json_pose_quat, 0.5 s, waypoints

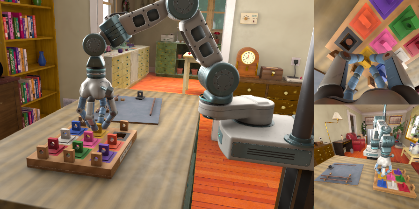R 585 207 69, 0 1 -100, 100 4 0, 30, tips 0 -25 158, 25 0 157, 0 25 158, -25 0 157. Base. Camera 230 978 396, 19 -94 -29, -98 -21 4
{"arm": {"position": [0.585, 0.207, 0.069], "rotation": [0.003, -0.694, -0.720, -0.001], "gripper": 0.030, "thumb": [0.000, -0.025, 0.158], "index": [0.025, 0.000, 0.157], "middle": [0.000, 0.025, 0.158], "ring": [-0.025, 0.000, 0.157]}, "base": [0.000, 0.000, 0.000]}

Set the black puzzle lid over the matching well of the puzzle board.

{"arm": {"position": [0.586, 0.130, 0.102], "rotation": [0.002, -0.697, -0.717, 0.000], "gripper": 0.038, "thumb": [0.000, -0.029, 0.158], "index": [0.029, 0.000, 0.157], "middle": [0.000, 0.028, 0.158], "ring": [-0.029, 0.000, 0.158]}}
